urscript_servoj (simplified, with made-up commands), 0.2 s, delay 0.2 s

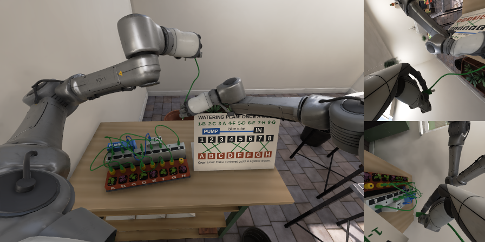R joints 91 18 -104 64 1 47 27, 609 242 284, 24 67 -71, -87 46 15, 0, tips 17 40 133, 17 62 135, 7 48 68, -11 46 61. L joints 53 66 -30 138 34 -72 -15, 643 246 541, 86 36 -35, -39 92 -1, 0, tips 18 -39 122, 23 -61 123, 7 -49 67, -11 -47 60. Torso joints 808. Base. Head 24 42. Camera 134 38 713, 68 30 -67, 41 -91 0
right: servoj([1.5901, 0.3217, -1.8075, 1.1155, 0.0165, 0.8214, 0.4637])
right: rq_move(255)
right: set_thumb([0.017, 0.040, 0.133])
right: set_index([0.017, 0.062, 0.135])
right: set_middle([0.007, 0.048, 0.068])
right: set_ring([-0.011, 0.046, 0.061])
left: servoj([0.9227, 1.1602, -0.5281, 2.4015, 0.6002, -1.2505, -0.2619])
left: rq_move(255)
left: set_thumb([0.018, -0.039, 0.122])
left: set_index([0.023, -0.061, 0.123])
left: set_middle([0.007, -0.049, 0.067])
left: set_ring([-0.011, -0.047, 0.060])
set_torso([0.808])
set_base([0.000, 0.000, 0.0000])
set_head([0.4208, 0.7324])

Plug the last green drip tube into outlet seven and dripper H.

right: servoj([1.4335, 0.3835, -1.7810, 1.4207, -0.1029, 0.4514, 0.3835])
right: rq_move(254)
right: set_thumb([0.022, 0.079, 0.112])
right: set_index([0.026, 0.024, 0.111])
right: set_middle([0.007, 0.048, 0.067])
right: set_ring([-0.011, 0.047, 0.060])
left: servoj([0.5708, 1.0930, -0.4735, 2.4110, 0.2998, -1.0398, -0.2811])
left: set_thumb([0.022, -0.058, 0.114])
left: set_index([0.024, -0.043, 0.112])
left: set_middle([0.007, -0.049, 0.068])
set_base([0.000, 0.000, -0.0003])
set_head([0.4191, 0.7321])
